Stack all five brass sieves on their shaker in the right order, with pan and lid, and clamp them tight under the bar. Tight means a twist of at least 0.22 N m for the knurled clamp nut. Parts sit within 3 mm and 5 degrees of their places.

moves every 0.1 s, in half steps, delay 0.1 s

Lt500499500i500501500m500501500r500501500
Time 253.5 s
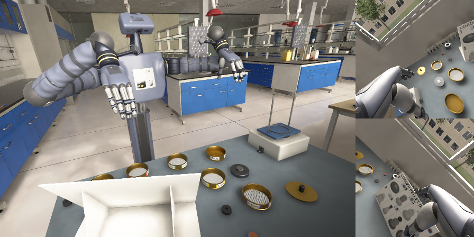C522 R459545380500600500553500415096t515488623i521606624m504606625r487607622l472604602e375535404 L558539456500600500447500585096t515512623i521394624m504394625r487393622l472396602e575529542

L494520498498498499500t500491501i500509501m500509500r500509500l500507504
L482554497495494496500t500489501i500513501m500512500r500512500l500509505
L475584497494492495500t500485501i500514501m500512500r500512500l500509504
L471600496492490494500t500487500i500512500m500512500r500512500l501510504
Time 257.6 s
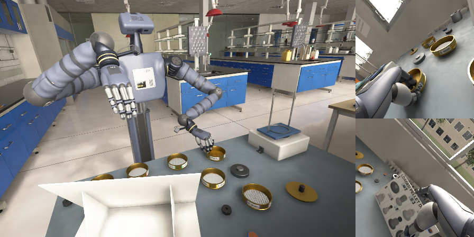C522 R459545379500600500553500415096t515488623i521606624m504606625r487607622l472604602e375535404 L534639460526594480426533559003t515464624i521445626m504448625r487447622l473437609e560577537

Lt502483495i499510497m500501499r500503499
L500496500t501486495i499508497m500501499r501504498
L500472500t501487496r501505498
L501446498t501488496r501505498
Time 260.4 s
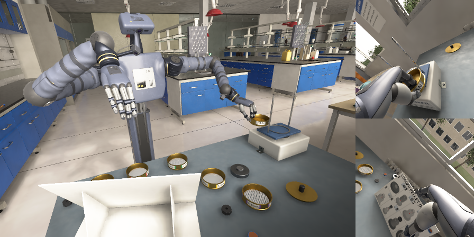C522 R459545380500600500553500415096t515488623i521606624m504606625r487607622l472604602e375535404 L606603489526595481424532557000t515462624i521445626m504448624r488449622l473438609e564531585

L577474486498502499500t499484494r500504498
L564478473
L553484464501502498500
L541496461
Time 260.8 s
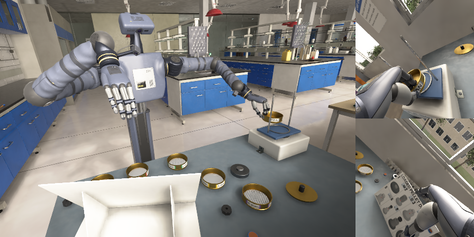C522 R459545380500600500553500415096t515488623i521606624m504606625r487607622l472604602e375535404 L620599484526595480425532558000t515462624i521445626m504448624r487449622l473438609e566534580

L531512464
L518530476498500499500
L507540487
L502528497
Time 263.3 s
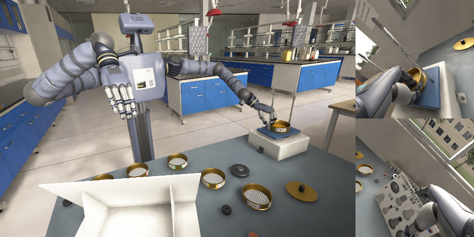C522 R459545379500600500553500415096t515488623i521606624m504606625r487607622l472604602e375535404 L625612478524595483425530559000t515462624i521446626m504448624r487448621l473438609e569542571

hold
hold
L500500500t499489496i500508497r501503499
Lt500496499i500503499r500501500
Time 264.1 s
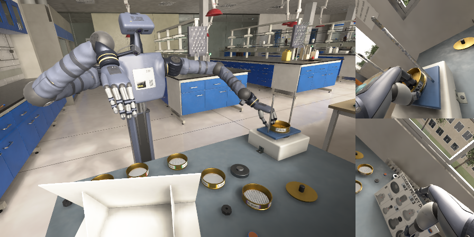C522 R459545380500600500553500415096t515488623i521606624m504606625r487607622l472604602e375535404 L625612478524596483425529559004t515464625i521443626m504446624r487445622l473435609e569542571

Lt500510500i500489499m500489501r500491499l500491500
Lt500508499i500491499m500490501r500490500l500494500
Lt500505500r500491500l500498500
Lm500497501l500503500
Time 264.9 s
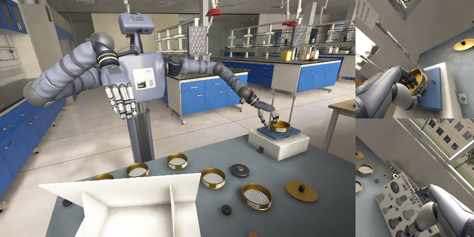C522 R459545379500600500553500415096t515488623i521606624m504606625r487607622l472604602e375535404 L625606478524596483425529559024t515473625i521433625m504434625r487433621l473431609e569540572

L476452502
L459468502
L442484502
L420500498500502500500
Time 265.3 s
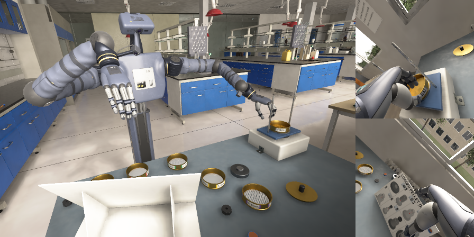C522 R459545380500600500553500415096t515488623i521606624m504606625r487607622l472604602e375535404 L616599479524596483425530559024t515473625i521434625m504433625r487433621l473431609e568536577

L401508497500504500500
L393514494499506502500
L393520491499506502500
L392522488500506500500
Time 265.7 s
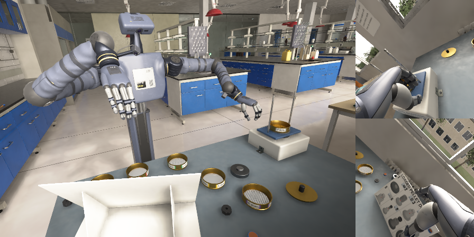C522 R459545380500600500553500415096t515488623i521606624m504606625r487607622l472604602e375535404 L591602477524595481427530562024t515473625i521434625m504433625r487433621l473431609e567536578

L393524484500508500500e509516477
L394524480500510500500
L396520474500512500500
L395520471502514501500
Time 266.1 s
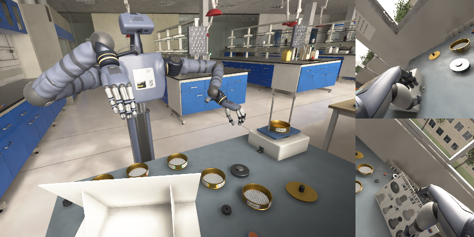C522 R459545380500600500553500415096t515488623i521606624m504606625r487607622l472604602e375535404 L571606473523595479432531566024t515473625i521434625m504433625r487433621l473431609e569541572

L397518468500514500500
L397516465500516500500
L397516462499518502500e505548435
L398514460499520502500
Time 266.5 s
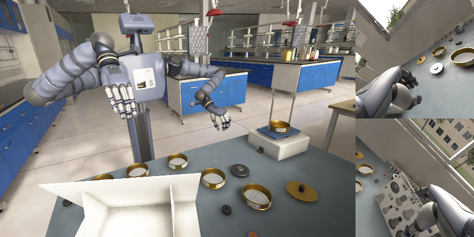C522 R459545380500600500553500415096t515488623i521606624m504606625r487607622l472604602e375535404 L549610466520595477440531574024t515473625i521434625m504433625r487433621l473431609e570552560

L399510459500520500500
L399512459500520500500
L399510459500522500500e485550422
L399508462500524500500e480542421
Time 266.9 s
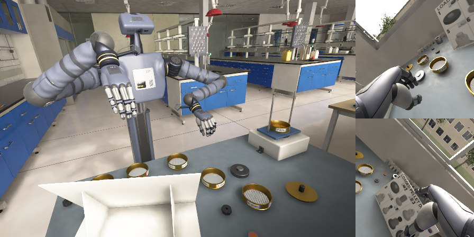C522 R459545380500600500553500415096t515488623i521606624m504606625r487607622l472604602e375535404 L527612457516595474452531582024t515473625i521434625m504433625r487433621l473431609e568564544

L399508462500524500500e475544422
L398508463500524500500e466546424
L396508466499524502500e462542426
L395506468499524502500e460536426
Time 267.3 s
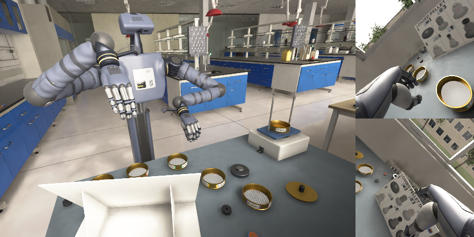C522 R459545379500600500553500415096t515488623i521606624m504606625r487607622l472604602e375535404 L505614449511595471467531589024t515473625i521434625m504433625r487433621l473431609e561573527

L395506471500524500500e454534427
L394504472500524500500e452530430
L396506474499524502500e448526435
L394508475497526500500e446524438
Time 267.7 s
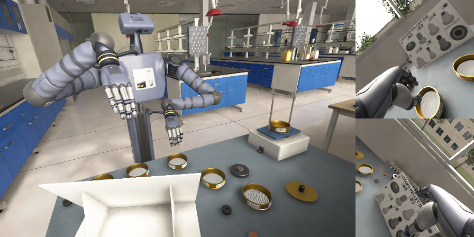C522 R459545379500600500553500415096t515488623i521606624m504606625r487607622l472604602e375535404 L482615443506595469483531594024t515473625i521434625m504433625r487433621l473431609e551579512

L393508477497526500500e442522440
L394510480499524502500e440518444
L395514481500524500500e439516448
L401518483500524500500e440514456
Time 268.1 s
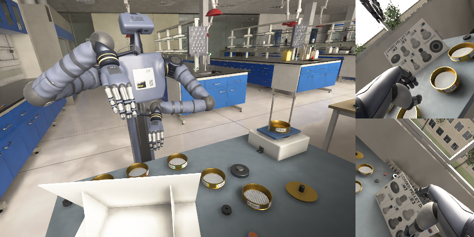C522 R459545379500600500553500415096t515488623i521606624m504606625r487607622l472604602e375535404 L459617438500595468501532595024t515473625i521434625m504433625r487433621l473431609e538584499

L409522486499522502500e446514466
L430530491499516502500e458512479
L452534495499512502500
L477522498
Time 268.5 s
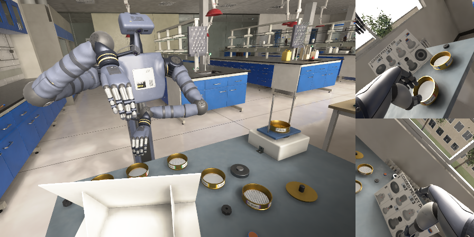C522 R459545379500600500553500415096t515488623i521606624m504606625r487607622l472604602e375535404 L443623436496595468513533594024t515473625i521434625m504433625r487433621l473431609e528586494

L496510499
hold
L502500501
hold
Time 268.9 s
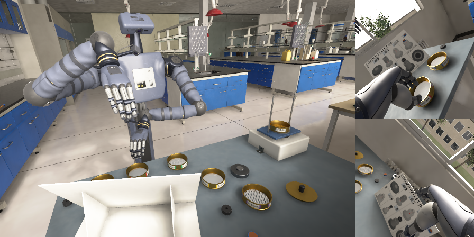C522 R459545379500600500553500415096t515488623i521606624m504606625r487607622l472604602e375535404 L442625435495594468513533594024t515473625i521434625m504433625r487433621l473431609e527587494

hold
L501522498
L504544498
L503554500
L500552500e494512508
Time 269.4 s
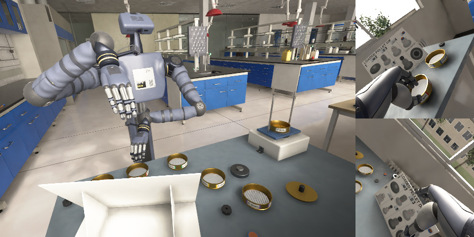C522 R459545379500600500553500415096t515488623i521606624m504606625r487607622l472604602e375535404 L443632435495594468513533594024t515473625i521434625m504433625r487433621l473431609e527589497

L500542500
L500528500
L502516501
hold
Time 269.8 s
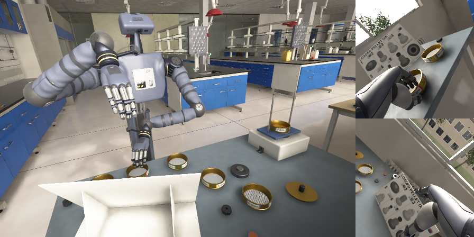C522 R459545379500600500553500415096t515488623i521606624m504606625r487607622l472604602e375535404 L443639435495594468513533594024t515473625i521434625m504433625r487433621l473431609e526591498

hold
hold
Lt500494500i500504501m500505500r500505500l500505500
hold
Lt500494500i500505500m500505500r500505500l500505500
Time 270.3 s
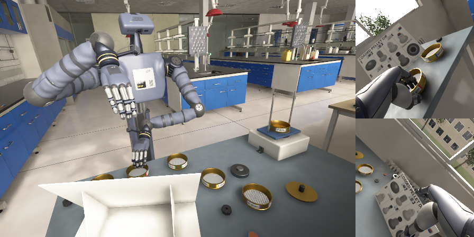C522 R459545379500600500553500415096t515488623i521606624m504606625r487607622l472604602e375535404 L443639435495594468513533594017t515469625i521437626m504437625r487436622l472435609e526591498

Lt500494500i500507500m500505500r500505500l500505500
Lt500495500i500507500m500505500r500505500l500505500
Lt500495500i500506500m500505500r500505500l500505500
Lt500499499i500507499m500505500r500505500l500505500
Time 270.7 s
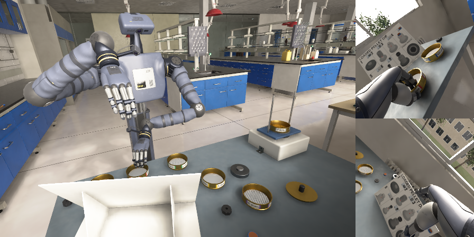C522 R459545379500600500553500415096t515488623i521606624m504606625r487607622l472604602e375535404 L443639435495594468513533594005t515464625i521444626m504443625r487442622l472440609e526591498

Li500506499m500505500r500505500l501500500
Lt500500499i500502499m500505500r500505500l500499500
Lt500493498i500503499m500500499r500506500l500501500
Lt501486496i500505498m500500499l500501500
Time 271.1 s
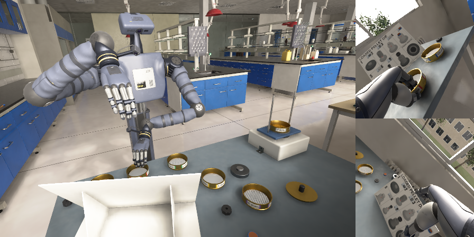C522 R459545379500600500553500415096t515488623i521606624m504606625r487607622l472604602e375535404 L443639435495594468513533594003t515465624i521446626m504448625r487448622l473441610e526591498

Lt502481494i499509497m500501498
L500484500t502481494i499510496r501504498l500502499
L500458500i499511496m500502499
L500438500500500500500t501484494i499512495r501505498e509480481
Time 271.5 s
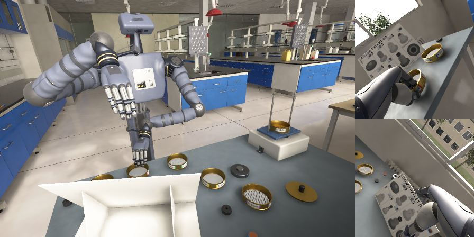C522 R459545379500600500553500415096t515488623i521606624m504606625r487607622l472604602e375535404 L443635435495595468513533594000t516461624i521445626m504448624r487449622l473443609e526590498

L500434500t500484494r501504498
L498452499i499513495
L500478500r501504498
L500494500
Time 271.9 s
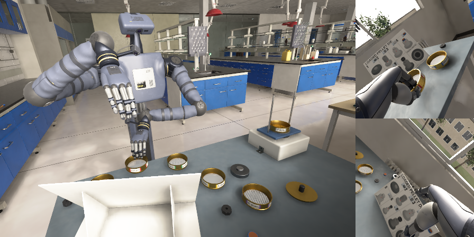C522 R459545379500600500553500415096t515488623i521606624m504606625r487607622l472604602e375535404 L443626435495595468513532594000t516461624i521445626m504449624r488450622l472443609e527587495

hold
hold
L509468501
L522438501500502500500e528470488
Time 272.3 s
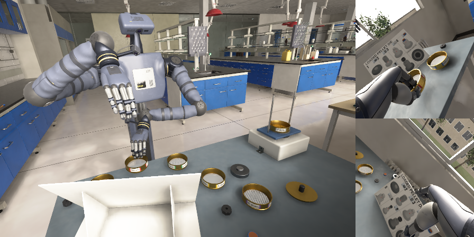C522 R459545379500600500553500415096t515488623i521606624m504606625r487607622l472604602e375535404 L443623435495595468513532594000t516461624i521445626m504449624r488450622l472443609e528587494

L543424502500504500500e550456492
L564428504500506500500e567450507
L582432506500506500500e584444524
L591436507498508499500e591438539
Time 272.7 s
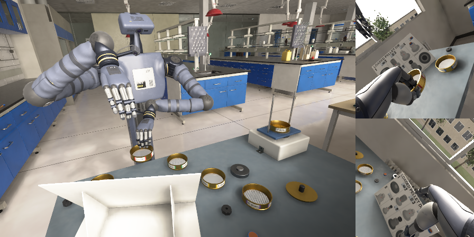C522 R459545379500600500553500415096t515488623i521606624m504606625r487607622l472604602e375535404 L456608436494595468517532593000t516461624i521445626m504449624r488450622l472443609e542576496

L597444509498508499500t499484494l501500500e593434553
L601448511500506500500e588432566
L604452514500504500500e581432579
L603456515e574430586
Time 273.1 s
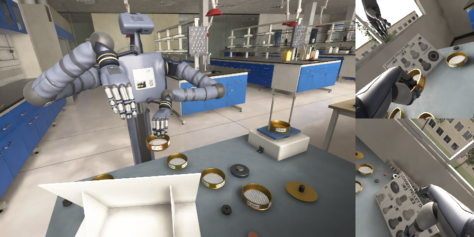C522 R459545379500600500553500415096t515488623i521606624m504606625r487607622l472604602e375535404 L478597438493595468522532592000t516461624i521445626m504449624r488450622l473443609e561562509

L603458518500502500500
L605458519
L605460522t499485494l500499500
L603462525500498500500
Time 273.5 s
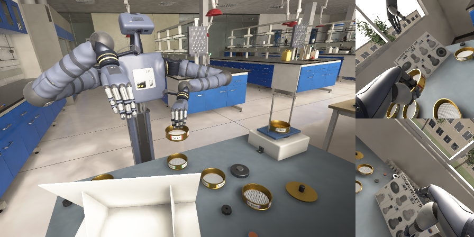C522 R459545379500600500553500415096t515488623i521606624m504606625r487607622l472604602e375535404 L500588442493595469522532592000t516461624i521445626m504449624r488450622l473443609e572547531

L603464528500496500500
L602464530500494500500e508442605
L603464532500492500500
L600464536500490500500
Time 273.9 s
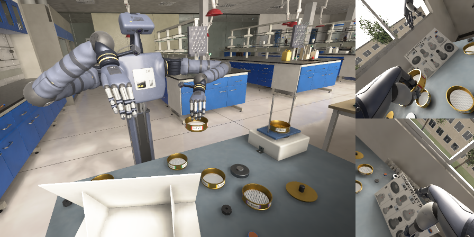C522 R459545379500600500553500415096t515488623i521606624m504606625r487607622l472604602e375535404 L522580449494595468519532593000t516461624i521446626m504449624r488450622l473442609e574536553

L599464540500488500500
L598464542500486500500
L596464545500484500500
L595466549500482500500
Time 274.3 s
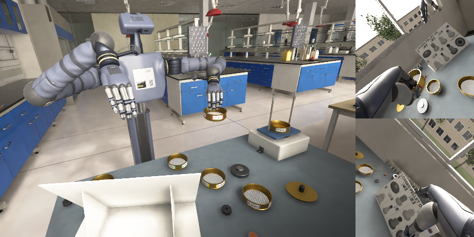C522 R459545380500600500553500415096t515488623i521606624m504606625r487607622l472604602e375535404 L543573457497595468509532594000t516462624i521446626m504449624r488450622l473442609e569531573

L594464551498480499500
L594464551500478500500
L593464553500478500500
L592466554500476500500
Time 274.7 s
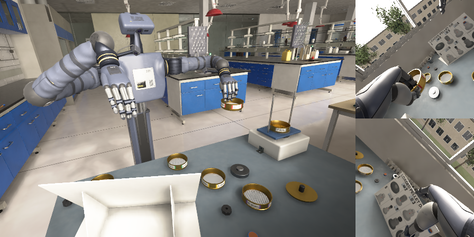C522 R459545380500600500553500415096t515488623i521606624m504606625r487607622l472604602e375535404 L564565468502594467494533594000t516462624i521446626m504449624r488450622l473442609e562530587

L592468554501474498500t498485494r501505497l499499500
L592466554501474498500e477504535
L592468554500472500500e480506530
L593468553498472499500e482504521
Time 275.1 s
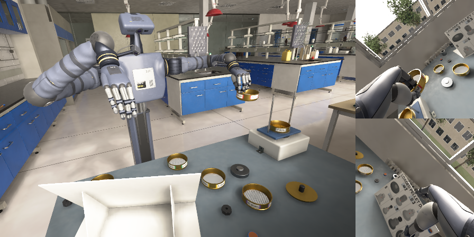C522 R459545380500600500553500415096t515488623i521606624m504606625r487607622l472604602e375535404 L584559480508595469476532591000t515462624i521446626m504449623r488450622l472441609e557530595

L595468549500472500500e491502513
L594470544500470500500e498500503
L593476533501474498500e506500492
L587482519500478497500
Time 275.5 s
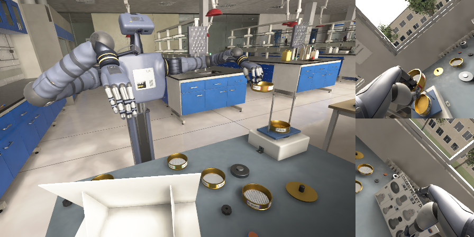C522 R459545380500600500553500415096t515488623i521606624m504606625r487607622l472604602e375535404 L604553489514595471458532585000t515462624i521446626m504449623r488450621l472441609e556531596

L576494504500482497500
L565508493500488500500
L555526483500494500500
L546542477500496497500
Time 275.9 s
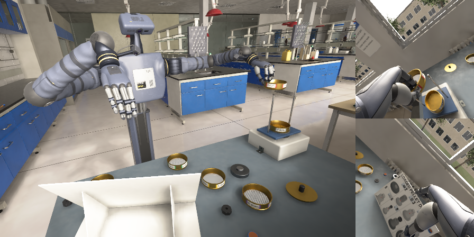C522 R459545380500600500553500415096t515488623i521606624m504606625r487607622l472604602e375535404 L619554489516595472450532580000t515462624i521446626m504449623r488450621l472441609e561530590

L536566474
L526584474
L518598479
L513606482
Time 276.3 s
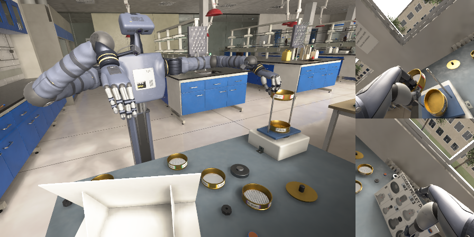C522 R459545379500600500553500415096t515488623i521606624m504606625r487607622l472604602e375535404 L626571483517595472450533580000t515462624i521446626m504449623r488450621l472441609e564531584

L508610489500502500500
L503608492
L501590498
L498568499
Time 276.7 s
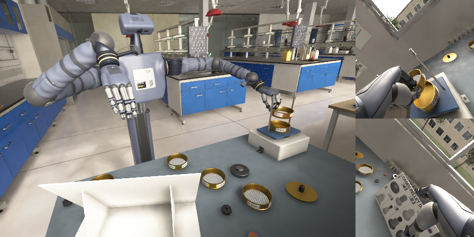C522 R459545379500600500553500415096t515488623i521606624m504606625r487607622l472604602e375535404 L627594481517595473450532581000t515462624i521446626m504449623r488450621l472441609e567533579

L500536500
L498512499
hold
L499498502
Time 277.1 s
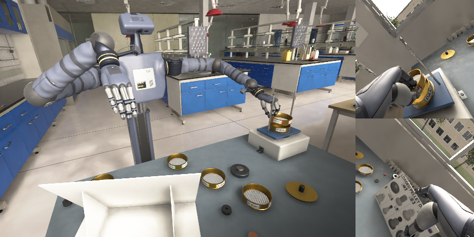C522 R459545379500600500553500415096t515488623i521606624m504606625r487607622l472604602e375535404 L627599481517595472450532580000t515462624i521446626m504449623r488450621l472441609e567534577

hold
hold
L499512502496500495500
L499526504495500494500
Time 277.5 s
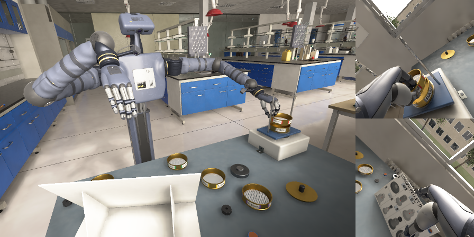C522 R459545379500600500553500415096t515488623i521606624m504606625r487607622l472604602e375535404 L627600481518594472450534580000t515462624i521446626m504449623r488450621l472441609e567534577

L498528503495500496500e502500494
L499520502e503500492
L500510500e502500494
L500504500e501502498
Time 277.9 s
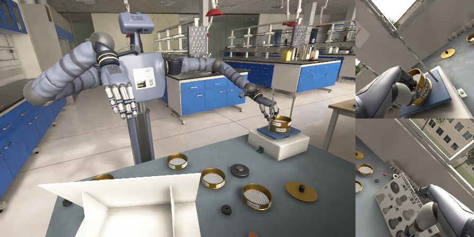C522 R459545380500600500553500415096t515488623i521606624m504606625r487607622l472604602e375534404 L627604482520593470451536579000t515462624i521446626m504449623r488450621l472441609e568534576

Lt499485495r500503498e500502500
hold
hold
hold
L501502498502500501500
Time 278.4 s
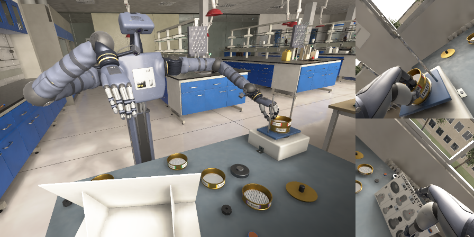C522 R459545380500600500553500415096t515488623i521606624m504606625r487607622l472604602e375535404 L627604482520593470451536579000t515462624i521446626m504449623r487449621l472441609e568535576

L503502500502500504500
L503504500502500504500
L501504498502500504500
hold
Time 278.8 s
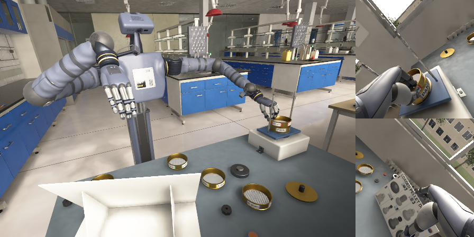C522 R459545380500600500553500415096t515488623i521606624m504606625r487607622l472604602e375535404 L627604481518594471450534580000t515462624i521446626m504449623r487450621l472441609e568535576

L503504500502500501500
hold
hold
L501494498
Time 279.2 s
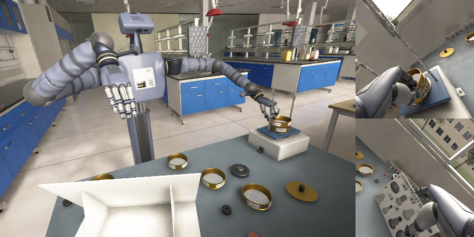C522 R459545380500600500553500415096t515488623i521606624m504606625r487607622l472604602e375535404 L627604481517594472450533580000t515462624i521446626m504449623r487450621l472441609e568535576

L501486498
L503480500
L500480500
L498486499
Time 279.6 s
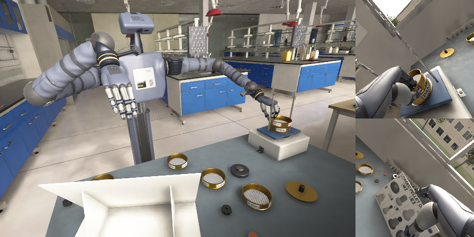C522 R459545379500600500553500415096t515488623i521606624m504606625r487607622l472604602e375535404 L628602481516595472450532580000t515462624i521446626m504449623r487449621l472441609e568534576

hold
L500498500
hold
hold
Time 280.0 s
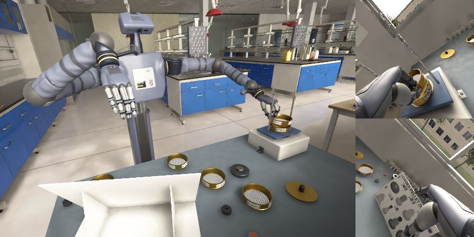C522 R459545379500600500553500415096t515488623i521606624m504606625r487607622l472604602e375535404 L627601481516595472450532580000t515462624i521446626m504449623r487449621l472441609e568534577

hold
hold
hold
L499508502498500499500
L499516502497500498500
